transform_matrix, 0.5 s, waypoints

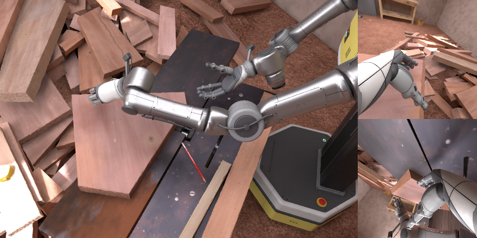R 573 191 916, 90 38 20, 13 20 -97, 104, tips 9 -10 133, 25 112 135, 7 113 135, -11 113 131. L 902 325 888, 41 -61 -68, -74 -66 15, 104, tips 9 10 133, 25 -112 135, 6 -113 135, -11 -113 131. Camera 416 952 1678, 19 -58 -79, -95 -32 0
right matrix: 0.407 0.129 0.904 0.573 -0.904 0.199 0.378 0.191 -0.131 -0.972 0.198 0.916; gripper: 0.104; thumb: 0.009 -0.010 0.133; index: 0.025 0.112 0.135; middle: 0.007 0.113 0.135; ring: -0.011 0.113 0.131
left matrix: 0.539 -0.736 0.410 0.902 -0.436 -0.660 -0.612 0.325 0.721 0.151 -0.677 0.888; gripper: 0.104; thumb: 0.009 0.010 0.133; index: 0.025 -0.112 0.135; middle: 0.006 -0.113 0.135; ring: -0.011 -0.113 0.131

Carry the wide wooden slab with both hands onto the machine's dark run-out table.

right matrix: 0.407 0.124 0.905 0.576 -0.903 0.202 0.379 0.192 -0.135 -0.972 0.194 0.909
left matrix: 0.537 -0.734 0.416 0.907 -0.437 -0.664 -0.607 0.323 0.722 0.145 -0.677 0.880
